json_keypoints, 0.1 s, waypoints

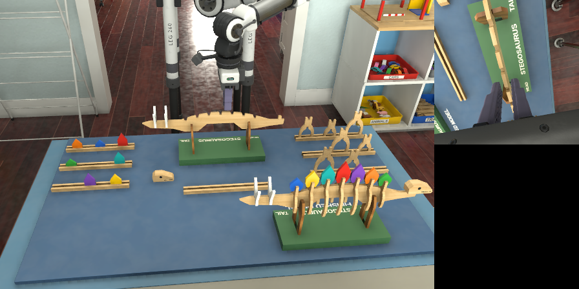R 617 13 187, 0 0 -100, -100 0 0, 15. Base. Camera 1569 -99 739, -81 7 -59, 8 100 1
{"arm": {"points": [616.5, 13.0, 306.5, 634.3, 13.5, 186.5, 599.1, 13.3, 186.5]}, "base": [0.0, 0.0, 0.000]}

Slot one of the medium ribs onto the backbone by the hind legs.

{"arm": {"points": [601.7, 74.6, 306.5, 625.7, 74.9, 186.5, 577.7, 74.7, 186.5]}, "base": [0.0, -0.4, 0.000]}
